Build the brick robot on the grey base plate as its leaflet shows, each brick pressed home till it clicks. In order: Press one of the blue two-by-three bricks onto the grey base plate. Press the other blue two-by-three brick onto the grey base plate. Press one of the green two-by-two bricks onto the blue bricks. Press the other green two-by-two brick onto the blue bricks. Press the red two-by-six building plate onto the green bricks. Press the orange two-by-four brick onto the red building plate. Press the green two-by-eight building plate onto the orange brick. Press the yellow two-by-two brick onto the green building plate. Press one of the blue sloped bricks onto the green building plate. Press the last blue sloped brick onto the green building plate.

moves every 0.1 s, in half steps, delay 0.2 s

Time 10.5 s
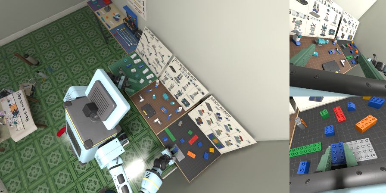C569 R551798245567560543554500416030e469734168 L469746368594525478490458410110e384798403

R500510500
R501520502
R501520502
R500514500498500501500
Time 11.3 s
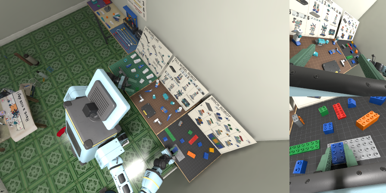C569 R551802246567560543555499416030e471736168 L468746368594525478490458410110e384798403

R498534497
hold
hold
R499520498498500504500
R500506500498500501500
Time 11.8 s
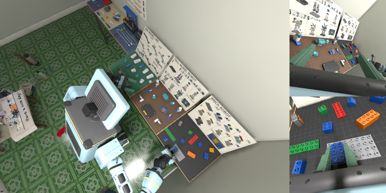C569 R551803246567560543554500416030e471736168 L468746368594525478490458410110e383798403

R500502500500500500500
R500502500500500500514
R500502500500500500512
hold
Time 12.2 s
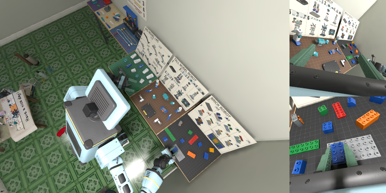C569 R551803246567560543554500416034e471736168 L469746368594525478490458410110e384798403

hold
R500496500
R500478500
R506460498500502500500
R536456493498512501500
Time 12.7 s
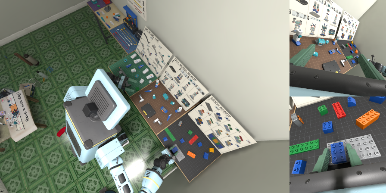C569 R551803246567560543554500416042e471736168 L469746368594525478490458410110e384798403

R570464486498522501522
R585478484499530503500
R584488482499534503500
R579494483498536501500
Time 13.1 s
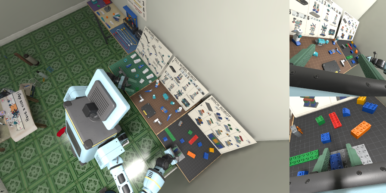C569 R561794244571561535544500410042e475737170 L469746368594525478490458410110e384798403

R575498483500538500500
R572498483500538500500
R570500484498536501500
R569500485498536501500
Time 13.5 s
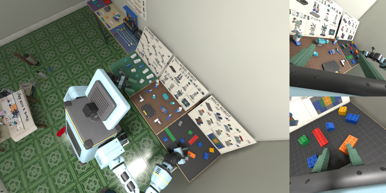C569 R578793240577562515519500402059e486744178 L469746368594525478490458410110e384798403

R570500484500536500500
R575500483500538500500
R576502482498536501500
R579502483500534500500
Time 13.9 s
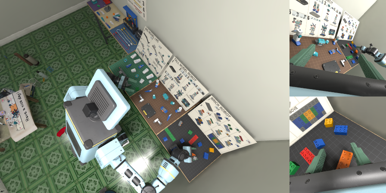C569 R593793236577563494492500400064e496751189 L469746368594525478490458410110e384798403

R576504485500530500500
R562502489500520500500
R542500492500510500500
R523498495499504498500
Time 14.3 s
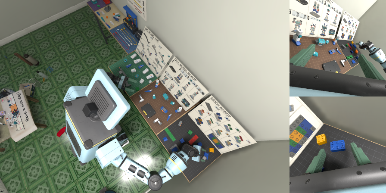C569 R610794233572565476469500405064e506757205 L469746368594525478490458410110e384798403

hold
R502500499
hold
R502504499
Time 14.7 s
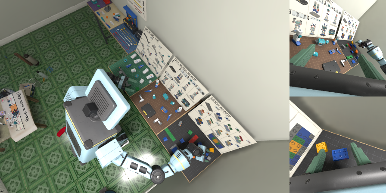C569 R614794232572565474466500406064e507757208 L469746368594525478490458410110e384798403

R503518498e501498502
R506534498
R508540497
R506544498
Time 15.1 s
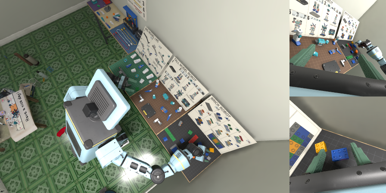C569 R615798232572564474466500406064e508757209 L469746368594525478490458410110e384798403

R503530498
R499516498
R500506500
hold
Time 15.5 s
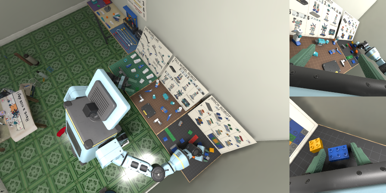C569 R615804231572564474466500406064e508760210 L469746368594525478490458410110e384798403

hold
R500500500500500500460
R500500500500500500460
R500500500500500500460
hold
R500500500500500500460
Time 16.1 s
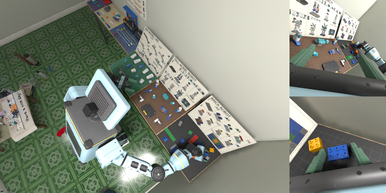C569 R615805231572564474466500406064e508760210 L469746368594525478490458410110e384798403

R500500500500500500460
R498496501500500500490
R491480501500502500490
R479462501500506500490
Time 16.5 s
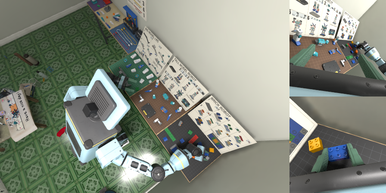C569 R615805231572564474466500406046e508760210 L469746368594525478490458410110e384798403

R449456502500514500500
R418458502500524500500
R401466501500532500500
R400474502498536501500
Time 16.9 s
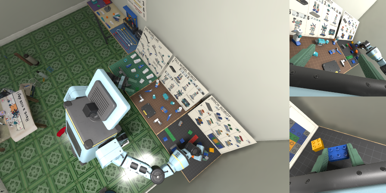C569 R610798232571564471462500408046e506758206 L469746368594525478490458410110e384798403

R400480502498538501500
R401484504501540502500
R397488502501540502500
R400494502498536501500e501498502
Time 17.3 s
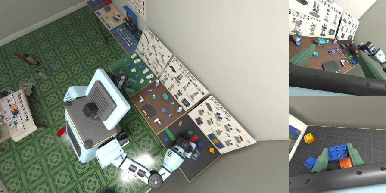C569 R586791233560564452437501422046e503756200 L469746368594525478490458410110e384798403

R421498503498528501500
R446502504498518501500
R456508505499514503500e502492499
R458506505501512502500e504472500
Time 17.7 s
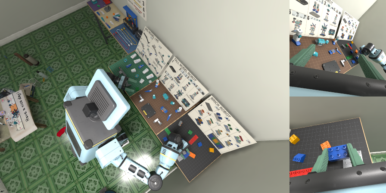C569 R567790233548564440421501438046e503756199 L469746368594525478490458410110e383798403

R462508503500510500500e503466498
R467518500500508500500e502478499
R476522499501506502500e501494502
Re500498500
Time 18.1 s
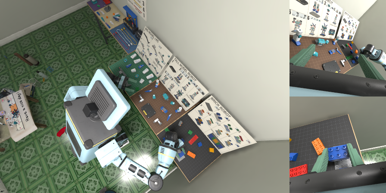C569 R558792234543564436417500444046e504750199 L469746368594525478490458410110e384798403

hold
hold
R505502490
R513502480
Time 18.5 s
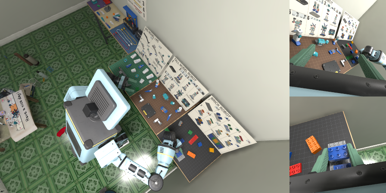C569 R556794234541564436416500446046e504750199 L469746368594525478490458410110e384798403

R515504476
R514506477
R507516486498500501500
R502526496
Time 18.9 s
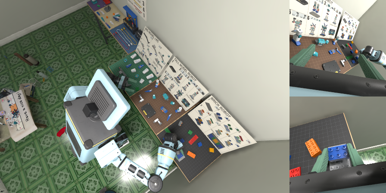C569 R559795230541564436416500446046e502750197 L469746368594525478490458410110e384798403

R501530502
R500528500
R500522500
R500514500
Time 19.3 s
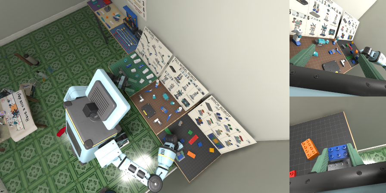C569 R559800229541564435416499446046e502751197 L469746368594525478490458410110e384798403

R500514500
R499520498501500502500
R501526497503500505500
R501532497503500508500
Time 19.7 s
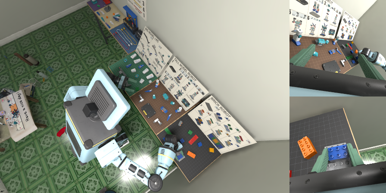C569 R559803229541564435416500446046e502752198 L469746368594525478490458410110e384798403

R501530497
hold
hold
R499516498502500503500
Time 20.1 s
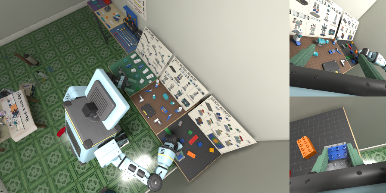C569 R559803229541564435416500446046e503752198 L468746368594525478490458410110e384798403

R500506500500500500500
R500502500
R500502500500500500514
R500502500500500500512
hold
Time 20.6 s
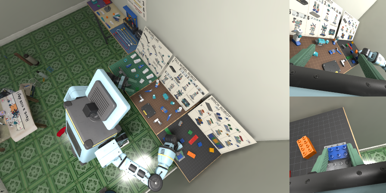C569 R559803229541564435416500446046e502752198 L469746368594525478490458410110e384798403

hold
hold
hold
R500496500 L499500503
R500476500 L492494521503496501500
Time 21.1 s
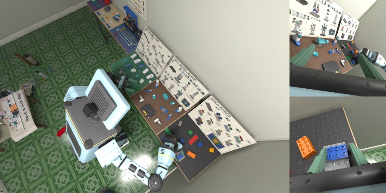C569 R559804229541564435416499446058e502753198 L469746368594525478490458410110e384798403

R495456508500498500500 L483488544507490503500
R476458541500490500500 L479482563512482507500
R459470576500478500490e514492522 L479480575515476512500
R453482594500468500500e517494527 L481478578516472514500
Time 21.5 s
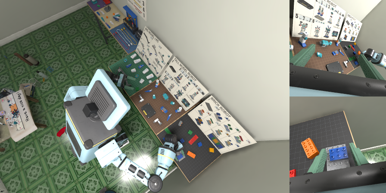C569 R557797233543564436417500444058e503751198 L466744376595529486498462408110e381794407

R453492594500464500500e519496533 L481480574517472515500
R456496587501462502500 L480482570518472517500
R458496584501462502500 L482482568515472516500
R461498580501462502500e515498531 L479482568514472517500e491440530
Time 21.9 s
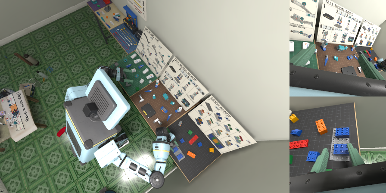C569 R547794253558564450435500424048e506750204 L461739392591539510521475406110e380782416

R461500577501462502500e516488532 L479482571513472520500e476424537
R462498574501462502500e515488531 L478480573513474520500e461414539
R462500574501462502500e512496530 L475478576511474521500e458412534
R464500573501462502500e511500529 L473476577508476521500e455416526
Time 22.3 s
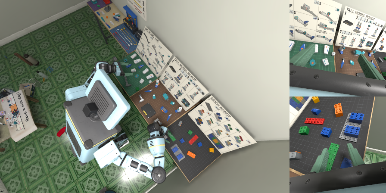C569 R539793270569565469459500409048e510749211 L457735408581549532543488410110e375767423

R464500570501460502500e511500529 L475476576506478517500e460428516
R465500568501462502500 L482482561505486511500e470456509
R465500568501462502500 L486486542503492505500e483480504
R465500568498462501500 L494492520
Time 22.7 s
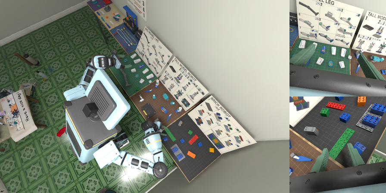C569 R532793283574566487484500401048e511749216 L452730422569556546556498417110e368754427

R465500568498460501500
R464500566501460502500 L500500500500500500500
R463502564501462502500 L500500500
R463502564501462502500e504498526
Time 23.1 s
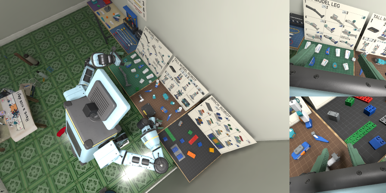C569 R523793300574566512516499401048e513749223 L451729426567557548558500419110e366751427

R464500566501460502500e503494524
R463500564501460502500e504492521
R463500564500462500500
R461500565500462500500
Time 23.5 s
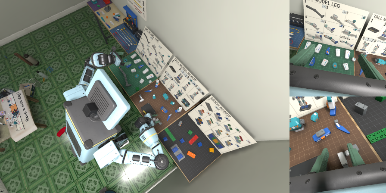C569 R515794314567567532544500410048e515748229 L451729426567557548558500419110e366751427

R461500565499462503500
R458502565499460503500
R457500566501460502500
R457500566501460502500
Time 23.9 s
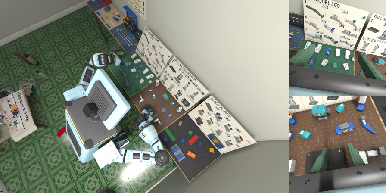C569 R506794328554568550568499427048e515749235 L451729426567557548558500419110e366751427

R457500566498462501500
R457502566498462501500
R454502570500460500500e500494540
R454502570501460502500e497490544
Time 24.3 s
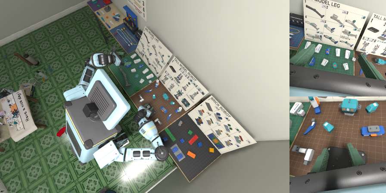C569 R496794343537569562586499449048e516750243 L451729426567557548558500419110e366751427

R453500571501462502500e496490550
R449502573498462501500
R447502577498460501500
R445500580500460500500e489490564
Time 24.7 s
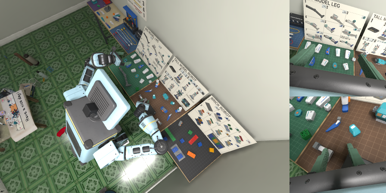C569 R486794358517569570597500476048e515748254 L451729426567557548558500419110e366751427

R444500583500462500500e482486576
R442502584500466500500e477486579
R445502580500470500500e473490577
R457500566500482500500e474496564
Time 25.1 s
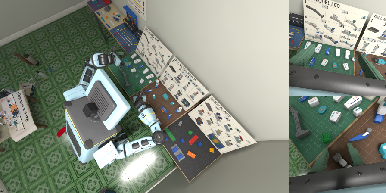C569 R474795376497570572600500504048e511745270 L451729426567557548558500419110e366751427

R473502543e480502543
R487500520
R496500505501500502500
hold
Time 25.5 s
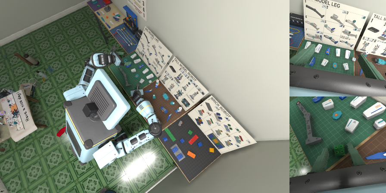C569 R467795387491570571599500512048e507745280 L451729426567557548558500419110e366751427

hold
R501514509
R504530517
R502542515
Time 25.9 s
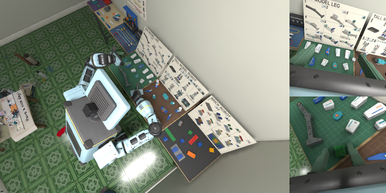C569 R467796387491569571599500513048e506746280 L451729426567557548558500419110e366751427

R501544509
R499530503
R500516500
hold
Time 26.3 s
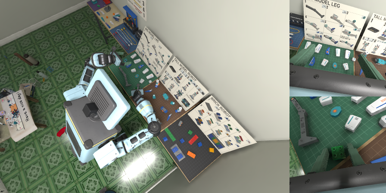C569 R467804390491570571599500513048e505751282 L451729426567557548558500419110e366751427

R500502500500502500500
R500500500500502500460
R500500500500500500460
R500500500500500500461
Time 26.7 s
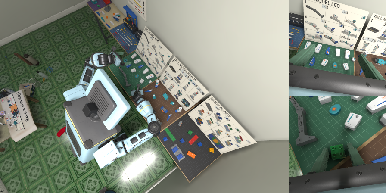C569 R467805390491570571599500512039e505752282 L451729426567557548558500419110e366751427

Re499492503
R500496500
R501478497
R507456488
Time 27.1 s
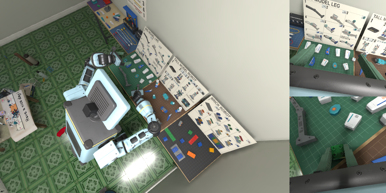C569 R467804390491570571599500512030e505751282 L451729426567557548558500419110e366751427

R524442463500504500500
R538442437500510500500e532460435
R548452419500514500500e531466423
R554464411499516498500e530472410
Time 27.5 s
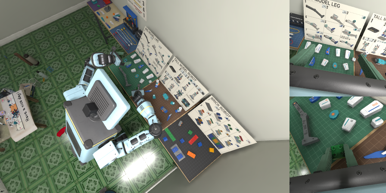C569 R472794382494569572600500508030e509744274 L451729426567557548558500419110e366751427

R558472408500518500500e526484403
R558478408500518500500e519488403
R557484407498520501500e514494399
R559486403498522501500e505492397
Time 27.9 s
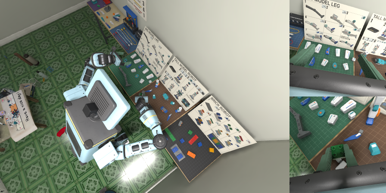C569 R484787363504569572600500495030e515740254 L451729426567557548558500419110e366751427

R559492403498522501500e498492397
R560492405499522498500
R558494406499522498500
R558494406500522500500
